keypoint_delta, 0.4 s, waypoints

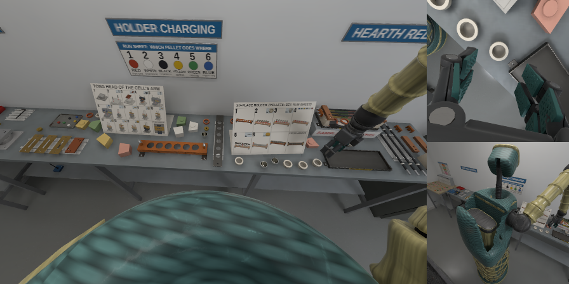R 572 633 413, 0 100 -1, 88 0 47, 66. Base. Camera 1638, 0 81 59, 100 0 0

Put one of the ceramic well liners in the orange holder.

R502578506526499477476499523
